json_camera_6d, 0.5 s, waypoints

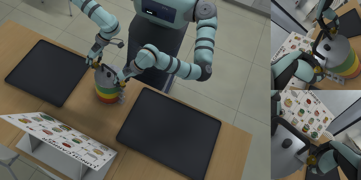R -185 -124 1138, -8 49 87, -76 53 -37, 24, tips 11 22 104, 21 61 105, 5 57 104. L -56 -33 1100, -8 49 87, 93 -28 24, 22, tips 18 -24 104, 20 -57 105, 5 -60 105. Base. Camera 1125, 8 -49 -87
{"right": {"position": [-0.185, -0.124, 1.138], "rotation": [0.641, 0.691, -0.334, -0.763, 0.530, -0.370], "gripper": 0.024, "thumb": [0.011, 0.022, 0.104], "index": [0.021, 0.061, 0.105], "middle": [0.005, 0.057, 0.104]}, "left": {"position": [-0.056, -0.033, 1.100], "rotation": [-0.358, -0.826, 0.436, 0.931, -0.277, 0.239], "gripper": 0.022, "thumb": [0.018, -0.024, 0.104], "index": [0.020, -0.057, 0.105], "middle": [0.005, -0.060, 0.105]}, "base": [0.000, 0.000, 0.000]}

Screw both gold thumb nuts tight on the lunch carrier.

{"right": {"position": [-0.188, -0.125, 1.139], "rotation": [0.995, -0.023, 0.101, 0.070, 0.872, -0.485], "gripper": 0.022, "thumb": [0.012, 0.025, 0.104], "index": [0.021, 0.059, 0.105], "middle": [0.005, 0.059, 0.105]}, "left": {"position": [-0.059, -0.035, 1.100], "rotation": [-0.980, -0.197, 0.020, 0.181, -0.849, 0.496], "gripper": 0.023, "thumb": [0.015, -0.025, 0.105], "index": [0.020, -0.057, 0.105], "middle": [0.005, -0.060, 0.105]}, "base": [0.000, 0.000, 0.000]}
